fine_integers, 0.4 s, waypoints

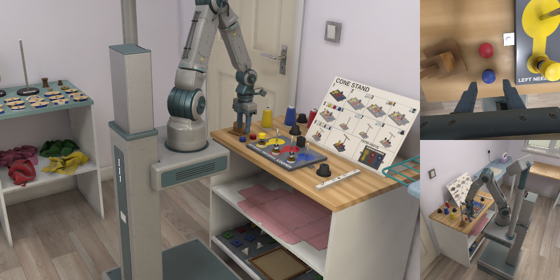R 391 87 823, -1 0 -100, -1 -100 0, 44. Base. Camera -706 -1329 1524, 50 77 -39, 84 -54 1
39072,8731,82326,31403,-151,-174,4396,0,0,0

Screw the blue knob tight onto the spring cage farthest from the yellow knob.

39042,9018,77635,31432,-94,-162,4396,-5,1,-1
